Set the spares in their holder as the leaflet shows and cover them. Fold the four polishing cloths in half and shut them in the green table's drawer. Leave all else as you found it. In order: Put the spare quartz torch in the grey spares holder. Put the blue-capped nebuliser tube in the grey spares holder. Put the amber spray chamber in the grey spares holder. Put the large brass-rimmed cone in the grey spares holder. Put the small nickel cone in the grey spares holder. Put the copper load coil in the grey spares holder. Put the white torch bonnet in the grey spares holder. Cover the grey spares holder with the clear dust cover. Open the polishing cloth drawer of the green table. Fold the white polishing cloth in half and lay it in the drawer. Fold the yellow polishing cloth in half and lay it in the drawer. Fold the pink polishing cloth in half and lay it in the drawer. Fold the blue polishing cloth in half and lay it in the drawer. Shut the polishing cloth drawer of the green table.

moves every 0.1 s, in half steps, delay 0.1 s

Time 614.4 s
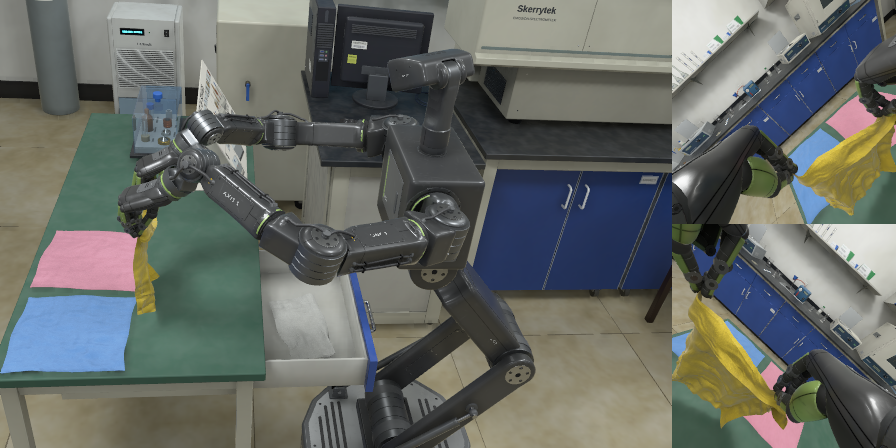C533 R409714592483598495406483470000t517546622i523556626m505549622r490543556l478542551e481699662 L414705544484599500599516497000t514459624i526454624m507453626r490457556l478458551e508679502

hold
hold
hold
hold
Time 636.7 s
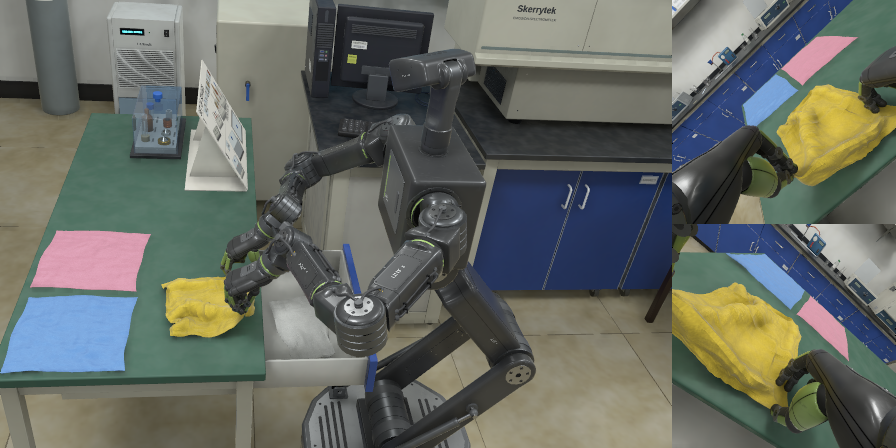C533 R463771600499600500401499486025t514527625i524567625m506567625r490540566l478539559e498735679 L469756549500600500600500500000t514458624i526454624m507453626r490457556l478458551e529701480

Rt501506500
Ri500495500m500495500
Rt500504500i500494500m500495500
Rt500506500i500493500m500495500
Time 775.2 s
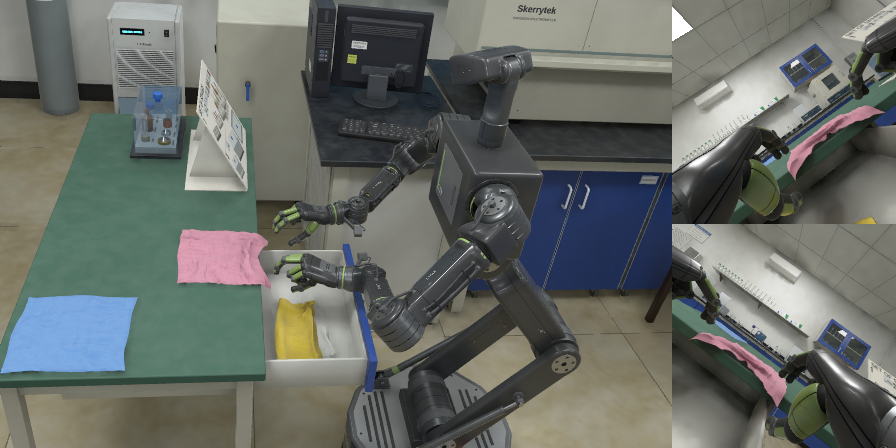C533 R486770649427564476439423480057t515511624i524583626m507583626r490540566l478539559e580742727 L492774600424564508564577493056t515489624i524418625m506417625r490459566l478461560e554736522

R477504496 L480506498e490496508
R478504494 L478504499e489494507
R478504494 L477504500e490496508
R479502497 L478502499
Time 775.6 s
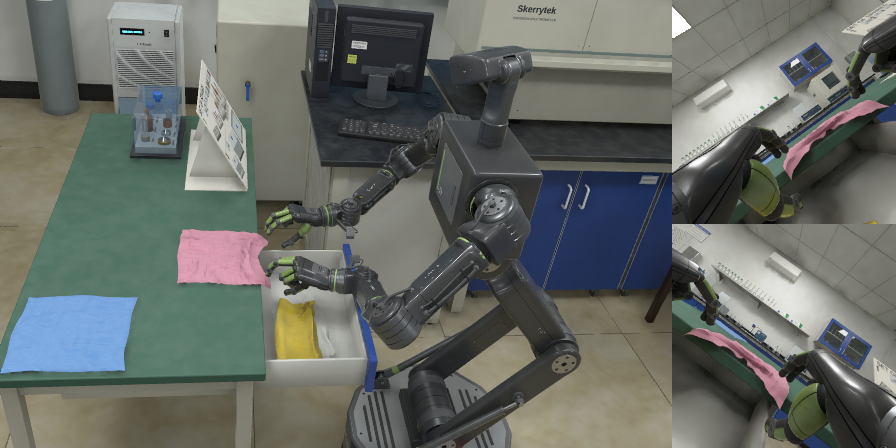C533 R481771649427564476439423480059t515509624i524584626m507584625r490540566l478539559e577745724 L487776600424564508564577493060t515491624i524416625m506416625r490459566l478461560e552736524

R481500496 L480500498
R486498496 L487500499
R490498497 L492498498
L497498498
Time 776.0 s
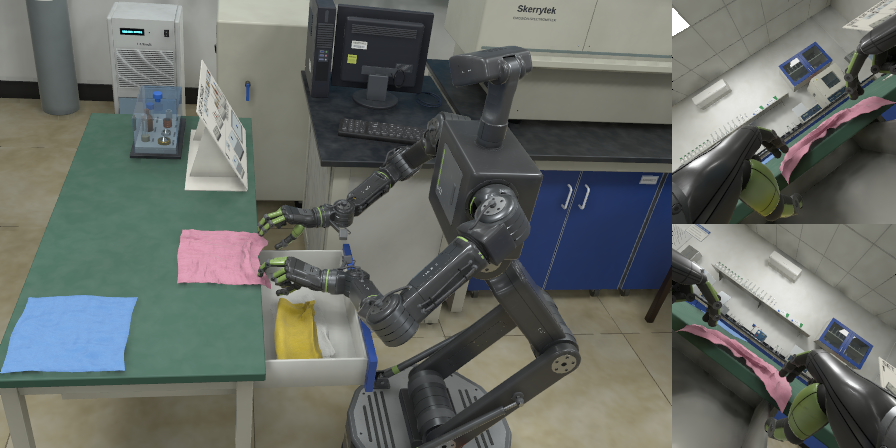C533 R477772648427564476439423480059t515509624i524584626m507584625r490540566l478539559e575746722 L483777600424564508564577493060t515491624i524416625m506416625r490459566l478461560e551736525

hold
hold
hold
R498498499 L498498499
R494498499 L494498499
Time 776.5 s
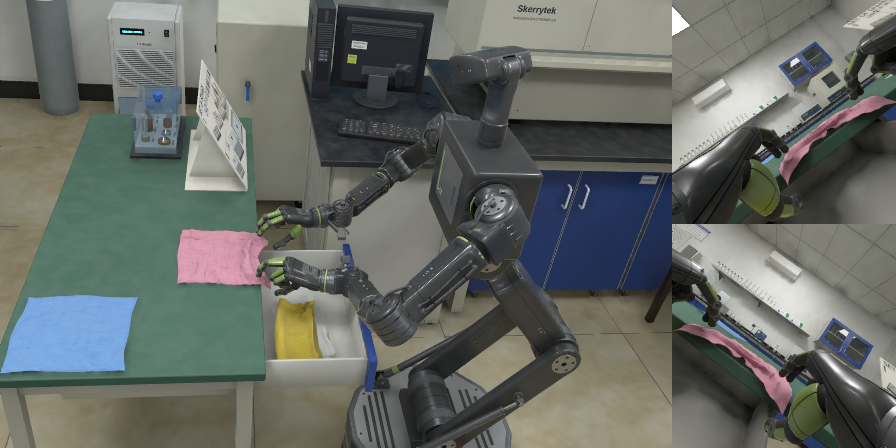C533 R476772648427564476439423480059t515509624i524584626m507584625r490540566l478539559e574746722 L482777600424564508564577493060t515491624i524416625m506416625r490459566l478461560e551735525

R492498498 L492498498
R492498498e488496497 L492498498
R490498497 L492498498
R490496497 L490498497
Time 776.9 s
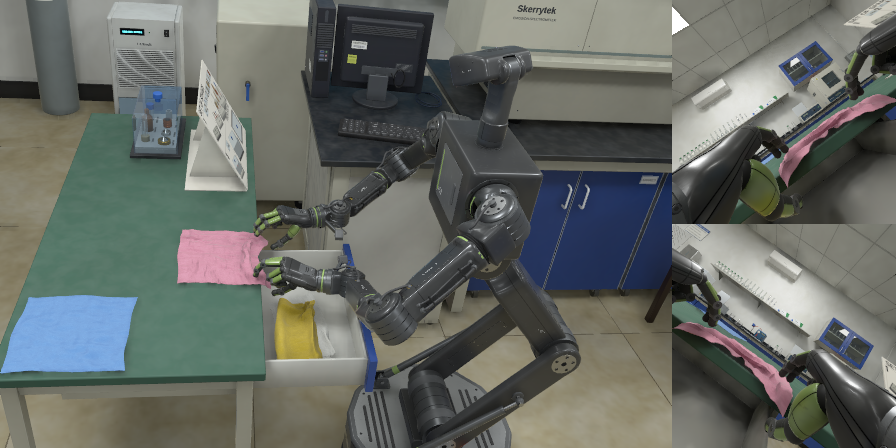C533 R474772648427564476439423480059t515509624i524584626m507584625r490540566l478539559e573746721 L480777599424564508564577493060t515491624i524416625m506416625r490459566l478461560e551735525

R493498496 L489498498
R492498498 L491498499
R489498498 L492498498
R489496498 L490498497
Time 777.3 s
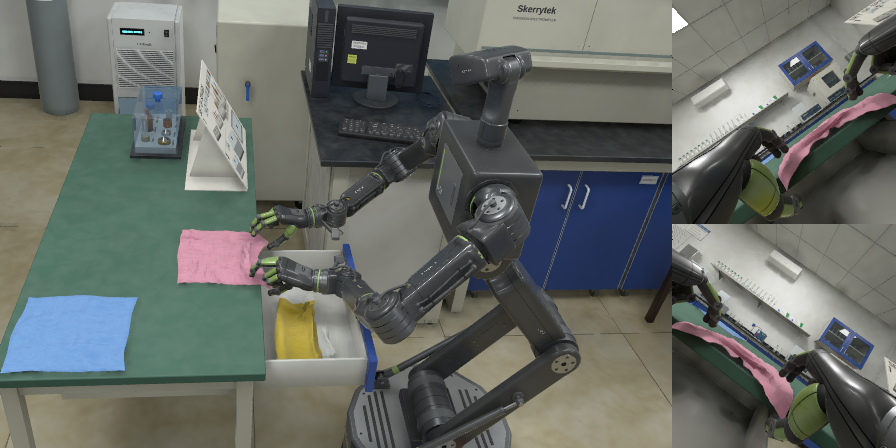C533 R471772647427564476439423480059t515509624i524584626m507584625r490540566l478539559e571746720 L477777599424564508564577493060t515491624i524416625m506416625r490459566l478461560e550735526

R492496498 L490498497
R492498498 L492498498
hold
R499498497 L498496499
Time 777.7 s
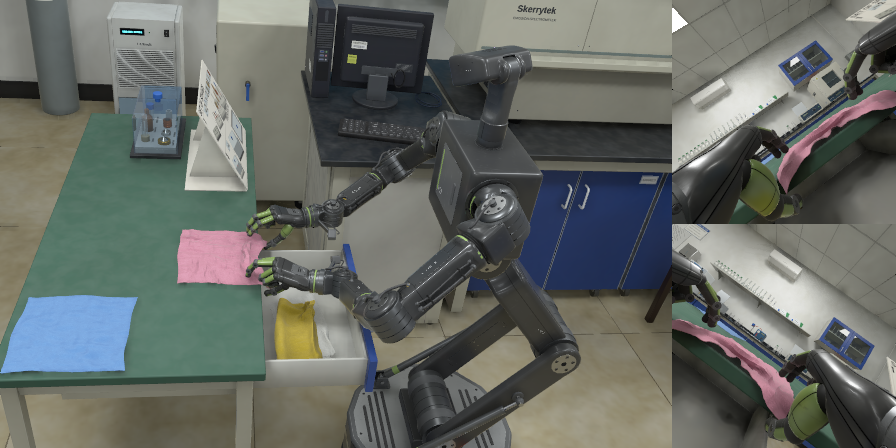C533 R469772647427564476439423480059t515509624i524584626m507584625r490540566l478539559e570747719 L475777599424564508564577493060t515491624i524416625m506416625r490459566l478461560e550735526

hold
hold
hold
R503492499 L504494498
R503488499 L504490498e495492497
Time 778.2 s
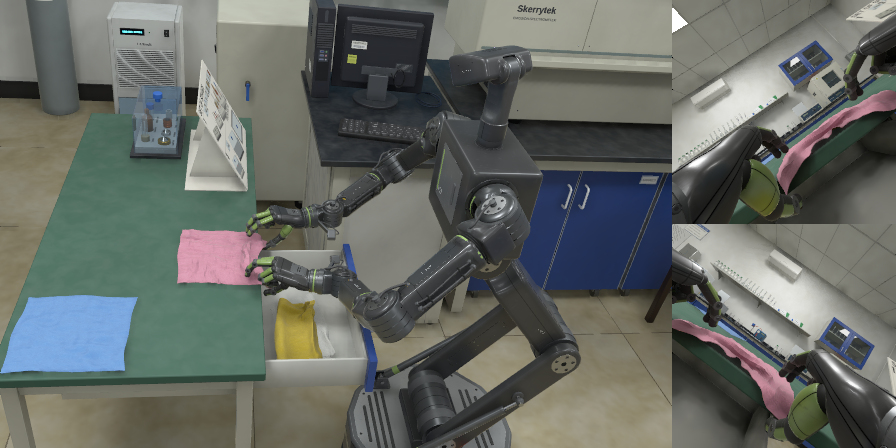C533 R469772647427564476439423480059t515509624i524584626m507584625r490540566l478539559e570747719 L475777599424564508564577493060t515491624i524416625m506416625r490459566l478461560e550735526

R501484498 L502484497
R500482500 L501482498
R502482501 L503484499
R503486499 L503486499
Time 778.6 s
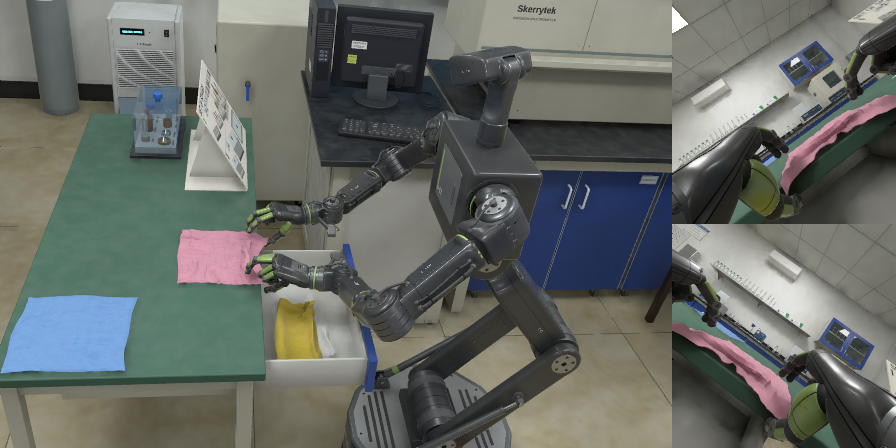C533 R469769647427564476439423480059t515509624i524584626m507584625r490540566l478539559e569746720 L475774599424564508564577493060t515491624i524416625m506416625r490459566l478461560e549733525

hold
R501494498
hold
hold
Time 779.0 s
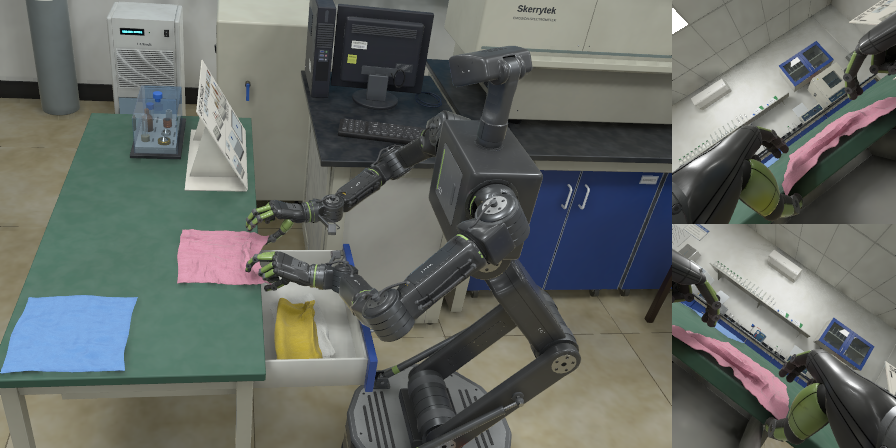C533 R469768647427564476439423480059t515509624i524584626m507584625r490540566l478539559e569745721 L475773599424564508564577493060t515491624i524416625m506416625r490459566l478461560e549732525

R503498499t500502500m499499500 L503496499t500498500i500501500
R504496500t500507500i499498500m499497500r500500499 L504494498t501492500i500504500m500503500l501500499
R504494500t500505500i500496500m500495500r500500499 L504494498t500495500i500505500m500505500l501500500
R504494500t500505500i500495500m500495500r500501500 L505494499t500495500i500505500
R505494499t500504500i500495500m500495500r500500501 L505494499t500496500i500505500m500505500
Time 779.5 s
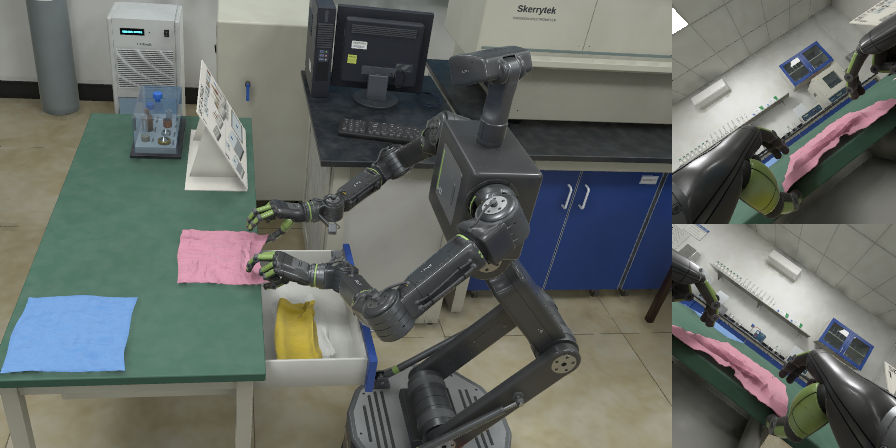C533 R469767647427564476439423480052t515514624i524582626m506581626r490540566l478539559e569744721 L475772599424564508564577493051t515485624i524419625m506418625r490459566l479461559e549732525

R507494500i500495500m500495500 L506494497i500505500m500505500
Rt500503500i500494500m500495500 L506494497t500497500i500504500m500505500
R504494500t500503500i500494500m500495500 L505494499t500497500i500504500m500504500
R504494500t500504500i500494500m500495500 L504494498t500497500i500504500m500504500
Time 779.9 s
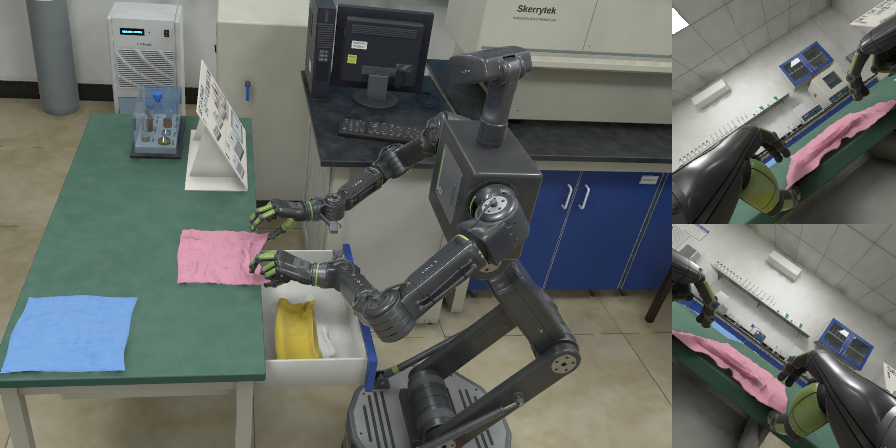C533 R470767647427564476439423480042t515518624i524575626m506575626r490540566l478539559e569744722 L476771599424564508564577493041t515482624i524425625m506425625r490459566l479461560e549732524

Rt500504500m500496500 L504494498t500497500i500504500m500504500
R503496499t500504500 Lt500496500m500504500
Rt500505499i499496499m500497499r500500499 Li500501500m500501500
Rt501511498i499492498m500493498r500500497l501500497 Lt501488497i499505499m500505498r500500498l500500498
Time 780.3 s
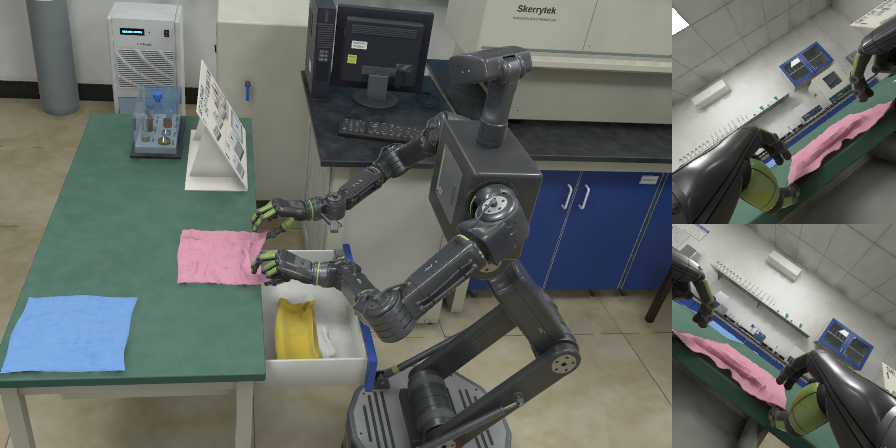C533 R470766648427564476439423480033t515522624i524570626m506570626r490540566l478539559e569744722 L477771598424564508564577493034t515478624i524430625m506429625r490459566l479461560e549732524

Rt500501500i500501500m500501500r500500499l501500500 Lt500496500i500501500m500502500r500501500l500500499
Rt500497501m500503501r500500501l500500501 Lt500490498i500505499m500506499r500500498l500500498
Rt499495501 Lt499505502i501498501m500498502r500500501l500500501
Lm500497501
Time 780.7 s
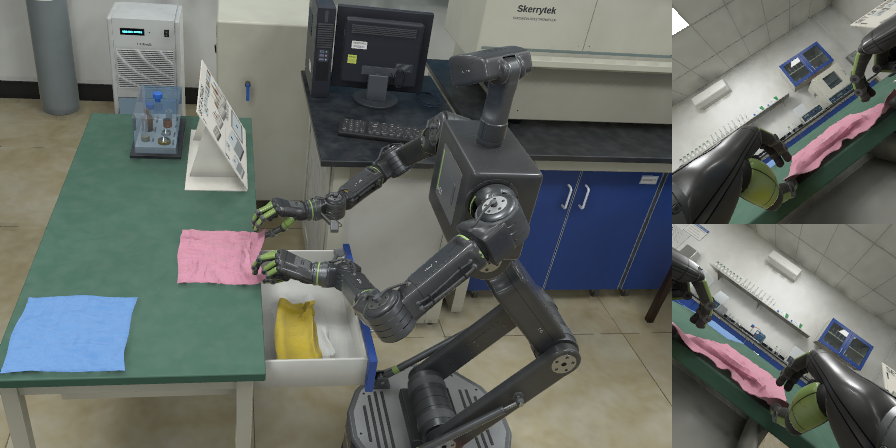C533 R470766648427564476439423480026t515527624i523568625m506568625r490540565l479539559e569744722 L477771598424564508564577493021t516470623i523433625m506434624r490460565l479461558e549732524

Li500497501
Lt500503500
hold
Rt500501500i500499500m500499500 L501498498t500500499i500501500m500501500
R499496497 L497498498t500499500
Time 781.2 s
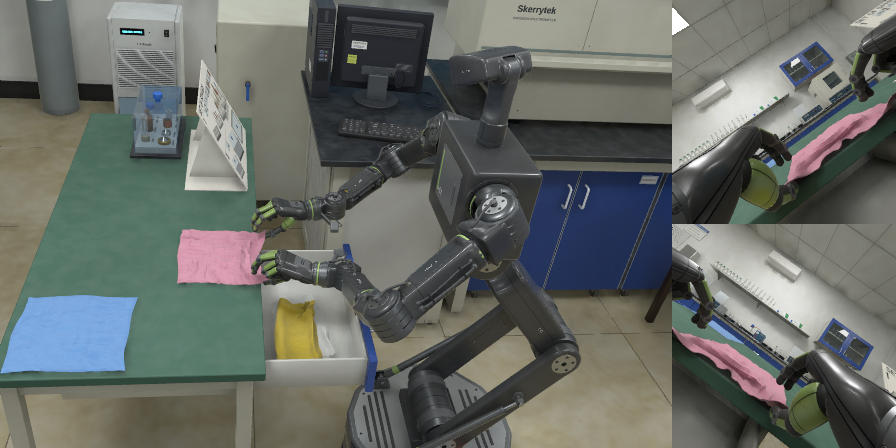C533 R470766648427564476439423480030t515524624i524569625m506569625r490540566l478539559e569744722 L477771598424564508564577493029t515475624i524431626m506431625r490460566l479461559e549732524

R495496497 L492498498
R490496497t500506499i500497499m500497499r500500499l501500499 L489498498t501494499i500503499m500502499
R490496497t500501500i500499500m500499500r499500500l501500500 L491498499t500499500i500501500m500501500
R497496498501500498500t500505499i500497499m500497499r500500499 L494498499
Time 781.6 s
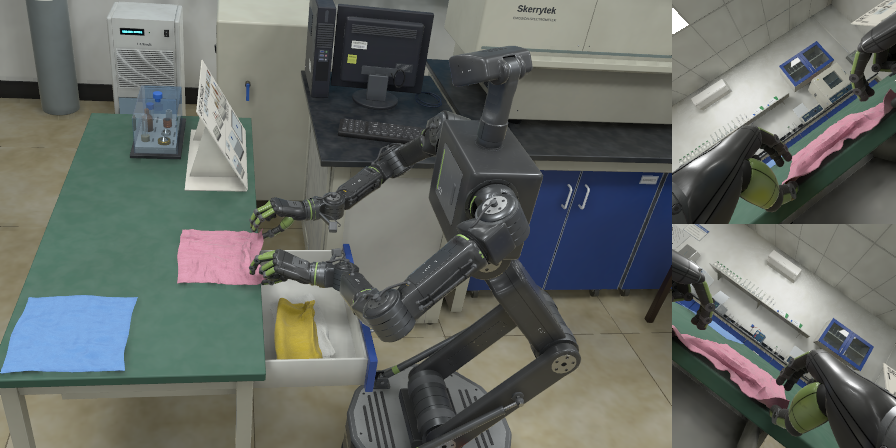C533 R469766647427564476439423480026t515526624i524568625m506568625r490540566l479539559e568744722 L475771598424564508564577493027t515475624i524433625m506432625r490460566l479461559e549732524

Rt500498500i500501500m500501500r500500501 L494498499502500501500
Rm500501500
Rt500497501 Lt501497500
Lt502496500
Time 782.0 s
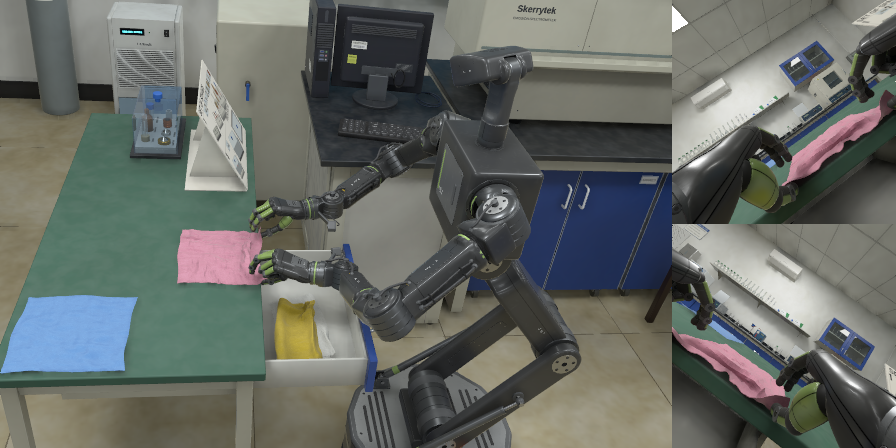C533 R469765647428565477438424480023t515528624i524567625m506567625r490540566l479539559e568743721 L475770599424565508564576494028t514476624i524433625m506433625r490460566l479461559e549732524

hold
R498500499r500500499 Lt502495500
hold
hold
Lt503494499
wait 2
Rt500506500i500497501m500496501 Lt501496499i500505500m500505500
Lt501497500
